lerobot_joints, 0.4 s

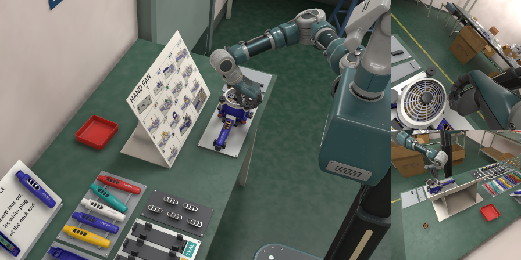R joints 67 61 -88 101 90 -109 -154, 376 -314 857, 0 -1 -100, -96 -28 1, 18, tips 14 30 124, 24 64 125, 7 63 125, -10 40 61, -21 39 56. Torso joints 713. Base. Camera 181 906 1963, 21 -66 -72, -94 -35 5
{"j1.pos": 66.7, "j2.pos": 61.1, "j3.pos": -87.5, "j4.pos": 100.7, "j5.pos": 90.4, "j6.pos": -108.9, "j7.pos": -154.1, "grip.pos": 19, "thumb_x.pos": 14.3, "thumb_y.pos": 30.2, "thumb_z.pos": 124.2, "index_x.pos": 23.9, "index_y.pos": 63.6, "index_z.pos": 125.5, "middle_x.pos": 6.8, "middle_y.pos": 63.3, "middle_z.pos": 125.0, "ring_x.pos": -9.7, "ring_y.pos": 39.9, "ring_z.pos": 61.4, "little_x.pos": -20.7, "little_y.pos": 39.5, "little_z.pos": 55.7, "t1.pos": 713.1, "forward.pos": 0.0, "left.pos": 0.0, "turn_left.pos": 0.0}

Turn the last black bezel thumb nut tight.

{"j1.pos": 63.2, "j2.pos": 65.8, "j3.pos": -82.2, "j4.pos": 94.7, "j5.pos": 104.9, "j6.pos": -99.2, "j7.pos": -131.2, "grip.pos": 3, "thumb_x.pos": 15.9, "thumb_y.pos": 40.2, "thumb_z.pos": 121.9, "index_x.pos": 22.9, "index_y.pos": 58.1, "index_z.pos": 124.0, "middle_x.pos": 6.5, "middle_y.pos": 57.9, "middle_z.pos": 123.0, "ring_x.pos": -9.7, "ring_y.pos": 41.0, "ring_z.pos": 57.6, "little_x.pos": -20.8, "little_y.pos": 39.8, "little_z.pos": 53.0, "t1.pos": 713.0, "forward.pos": 0.2, "left.pos": 0.2, "turn_left.pos": 0.0}
